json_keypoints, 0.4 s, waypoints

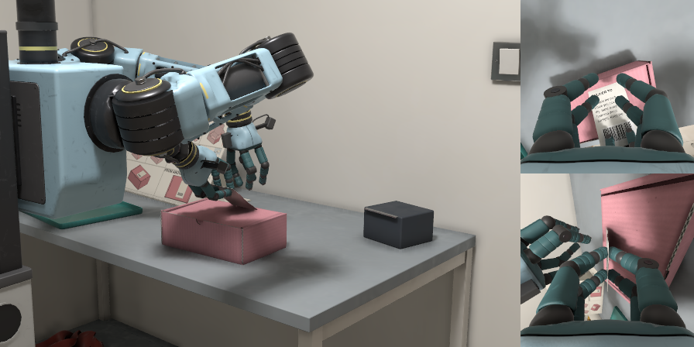R 493 -14 143, 79 0 -61, -61 0 -79, 0, tips 19 -5 131, 19 6 130, -19 6 130, -19 -6 130. L 586 -20 146, 20 -7 -98, -33 -94 0, 23, tips 19 20 131, 19 -19 131, -19 -20 131, -19 20 131. Base. Camera -656 -1004 485, 78 60 -20, 61 -79 0
{"right": {"points": [398.1, -14.1, 216.7, 499.1, -14.0, 151.1, 486.8, -14.0, 135.3], "thumb": [18.5, -4.9, 130.9], "index": [18.6, 6.5, 130.3], "middle": [-18.6, 5.7, 129.9], "ring": [-18.6, -5.8, 130.0]}, "left": {"points": [562.1, -11.7, 263.3, 578.9, -40.5, 146.0, 593.2, 0.0, 146.0], "thumb": [18.5, 19.7, 131.3], "index": [18.6, -19.5, 130.9], "middle": [-18.6, -19.8, 131.2], "ring": [-18.6, 19.9, 130.7]}, "base": [0.0, 0.0, 0.000]}

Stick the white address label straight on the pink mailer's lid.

{"right": {"points": [381.8, -14.2, 188.3, 482.8, -14.0, 122.6, 470.5, -13.9, 106.8], "thumb": [18.5, 5.1, 125.9], "index": [18.6, -7.2, 123.5], "middle": [-18.6, -6.5, 123.5], "ring": [-18.6, 7.3, 123.3]}, "left": {"points": [554.8, -12.6, 232.5, 572.9, -40.4, 115.2, 585.2, 1.0, 115.2], "thumb": [18.5, 19.8, 131.3], "index": [18.6, -18.9, 130.6], "middle": [-18.6, -20.4, 131.0], "ring": [-18.6, 20.1, 130.7]}, "base": [0.2, 0.2, 0.000]}
